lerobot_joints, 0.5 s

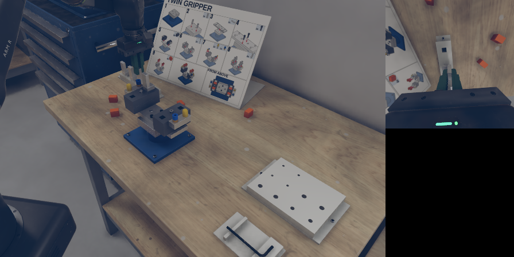R joints 2 65 48 0 66 125, 738 -94 883, 0 0 -100, -79 61 0, 9. Torso joints 494. Base. Camera -166 -437 1386, 77 13 -63, 16 -99 -1
{"j1.pos": 2.4, "j2.pos": 65.4, "j3.pos": 48.2, "j4.pos": 0.0, "j5.pos": 66.5, "j6.pos": 125.4, "grip.pos": 8, "t1.pos": 493.7, "forward.pos": 0.0, "left.pos": 0.0, "turn_left.pos": 0.0}

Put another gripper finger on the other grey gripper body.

{"j1.pos": 2.4, "j2.pos": 62.7, "j3.pos": 47.3, "j4.pos": 0.0, "j5.pos": 70.2, "j6.pos": 125.4, "grip.pos": 0, "t1.pos": 493.6, "forward.pos": 0.0, "left.pos": 0.0, "turn_left.pos": 0.0}
